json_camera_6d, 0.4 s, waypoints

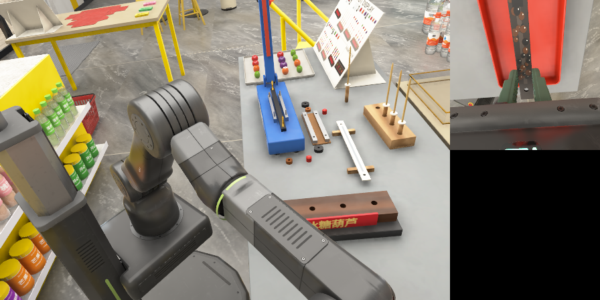R 126 373 470, 15 78 60, -1 61 -79, 21. Base. Camera 664, -15 -79 -60
{"arm": {"position": [0.126, 0.373, 0.470], "rotation": [0.989, -0.109, -0.101, -0.013, 0.611, -0.791], "gripper": 0.021}, "base": [0.000, 0.000, 0.000]}

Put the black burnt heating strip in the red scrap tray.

{"arm": {"position": [0.125, 0.393, 0.460], "rotation": [0.989, -0.106, -0.103, -0.016, 0.611, -0.791], "gripper": 0.000}, "base": [0.000, 0.000, 0.000]}
